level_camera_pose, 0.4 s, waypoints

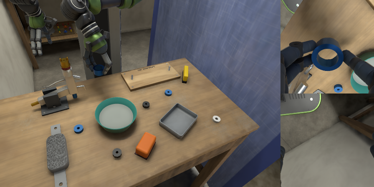R -424 457 756, 0 98 -18, 3 -18 -98, 126, tips 0 -75 146, 12 74 147, -12 74 147. L -140 443 584, 0 100 0, 87 0 -49, 35, tips 0 28 145, 12 -24 147, -12 -24 146. Camera 563, 4 70 71, 100 -6 0
R394614439500598482503482402126t500500500i500500500m500500500 L465611396500600500587500451035t500500500i500500500m500500500

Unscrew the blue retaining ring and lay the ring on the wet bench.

L466632396500600500587500451020t500486497i500512497m500512497
